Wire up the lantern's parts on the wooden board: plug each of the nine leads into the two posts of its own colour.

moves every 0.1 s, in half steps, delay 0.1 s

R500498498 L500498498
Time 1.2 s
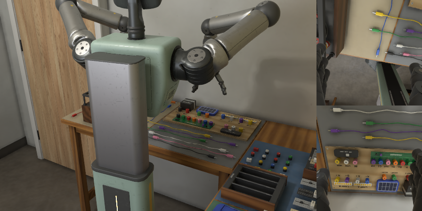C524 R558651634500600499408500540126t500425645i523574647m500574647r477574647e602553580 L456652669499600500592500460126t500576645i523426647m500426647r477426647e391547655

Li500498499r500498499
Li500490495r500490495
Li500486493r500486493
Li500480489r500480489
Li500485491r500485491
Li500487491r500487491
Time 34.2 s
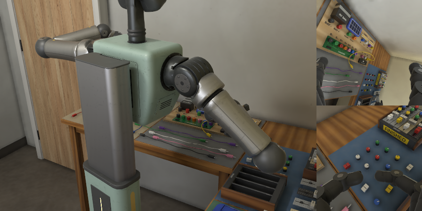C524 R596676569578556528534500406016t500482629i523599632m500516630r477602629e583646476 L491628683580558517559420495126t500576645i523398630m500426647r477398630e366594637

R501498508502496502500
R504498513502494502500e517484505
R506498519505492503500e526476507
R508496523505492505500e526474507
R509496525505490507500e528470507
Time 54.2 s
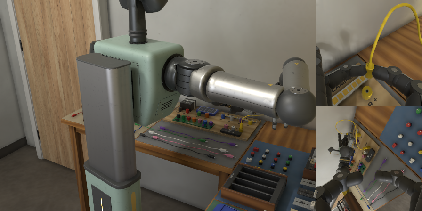C524 R615642569505571570507570429016t500482629i523599632m500516630r477602629e586590447 L622693661589540522524500403006t500513629i523416643m500489631r477416643e498615651

hold
hold
hold
hold
L487512496500500502500t500483488i500496497m500527479
L476526492503500504500t500481486m500530476
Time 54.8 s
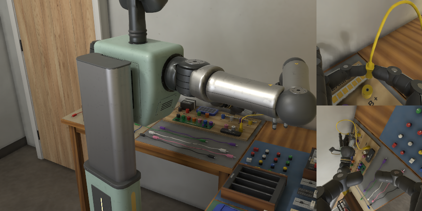C524 R615642569505571570507570429016t500482629i523599632m500516630r477602629e586590447 L622693661589540522524500403006t500513629i523416643m500489631r477416643e497615651

L480526493t500480486m500530475
L491520498
L496516501t500480485
L498514500
L496510499
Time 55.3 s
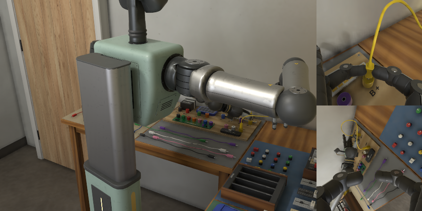C524 R615642569505571570507570429016t500482629i523599632m500516630r477602629e586590447 L619700660588541522524501403006t500513629i523416643m500489631r477416643e497619650

L496506499
hold
hold
hold
hold
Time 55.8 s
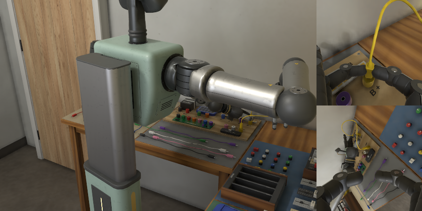C524 R615642569505571570507570429016t500482629i523599632m500516630r477602629e586590447 L619701660588541522524501403006t500513629i523416643m500489631r477416643e497619650

L496508499
L496514499
L496514499
hold
hold
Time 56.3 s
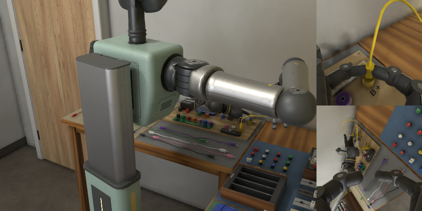C524 R615642569505571571507570429016t500482629i523599632m500516630r477602629e586590448 L619701660589540522524501403006t500513629i523416643m500489631r477416643e498620649

L498504500t500485490i500496497m500525482r500496497
L500498500t500494497i500499499m500510495r500499499
L502496502t500501500i500499500m500501500r500499500
L504496501m500499500
L502496502500500500500t500501500
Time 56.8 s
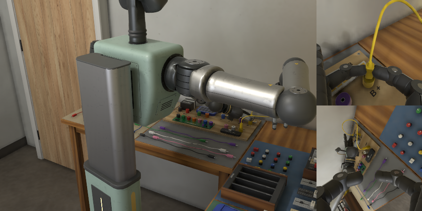C524 R615642569505571570507570429016t500482629i523599632m500516630r477602629e586590448 L620701660588541522524501403008t500514629i523417644m500488631r477417644e498620649

Lt500501500m500499500
Lt500503500i500496498m500497500r500496498
L500496500t500503500m500497500
Lt500503500
Lt500501500i500496498r500496498
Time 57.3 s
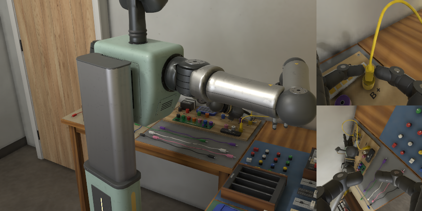C524 R615642569505571570507570429016t500482629i523599632m500516630r477602629e586590447 L620701660588542522524501403015t500517629i523414642m500485631r477414642e498620649

L496496499t500499500i500494496m500500499r500494496
Li500489492r500489492
Li500492494r500492494
Li500494495r500494495
Li500493494r500493494
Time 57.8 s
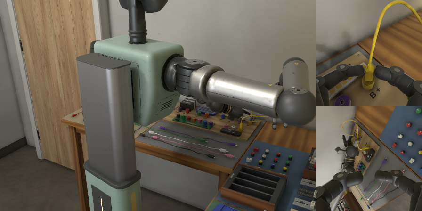C524 R615642569505571570507570429016t500482629i523599632m500516630r477602629e586590447 L620701660588542522524501403014t500516629i523404635m500485630r477404635e498619649

hold
L498498498t500497500i500495496m500503500r500495496
L498500498t500495500m500505500
L496502499i500499499r500499499
L496504499t500501500m500501500
